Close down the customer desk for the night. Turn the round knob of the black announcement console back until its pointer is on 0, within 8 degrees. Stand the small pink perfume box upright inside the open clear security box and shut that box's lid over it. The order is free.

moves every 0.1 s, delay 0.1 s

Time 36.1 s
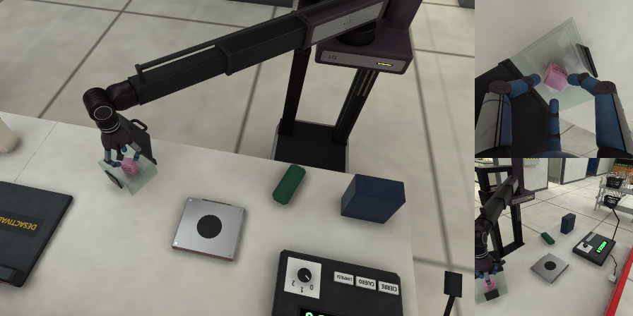C555 R410713398500600500401500513050t500467646i528516646m471517646e431651411

hold
R500499496497501504500t500502500i498499500m502499500
R500498491493501507500t500504500i496498500m504497500
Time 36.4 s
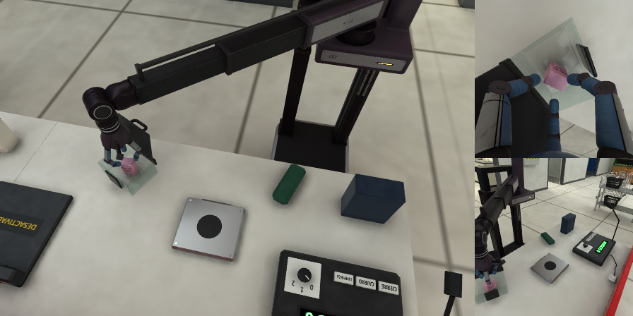C555 R410712398500600500401500513050t500467646i528516646m471517646e431651411

R501497484489501512500i496498500
R502494479486501516500t500504500i496498500m504497500
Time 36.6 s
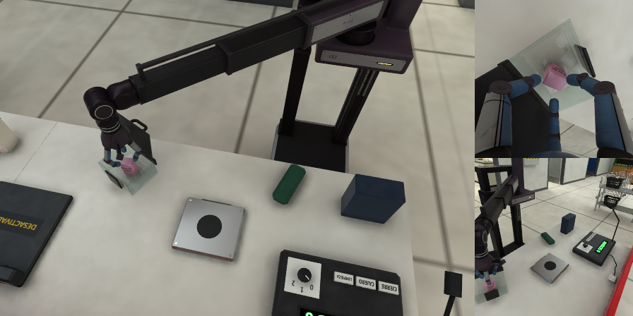C555 R409712397498600498401498514046t500469646i527516646m473516646e432651411

R502491473484501519500t500504500i496498500m504498500
R504487469483502520500t500504500i496498500m504498500
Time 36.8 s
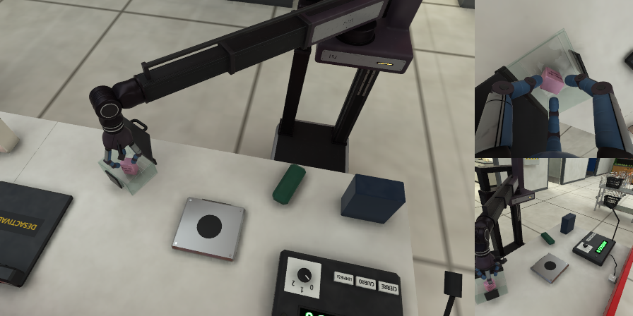C555 R409712394491599492401492514041t500471646i525514646m475514646e436651412

R507483466482502521500t500504500i496498500m504498500
R512479463482503521500t500504500i496497500m504498500
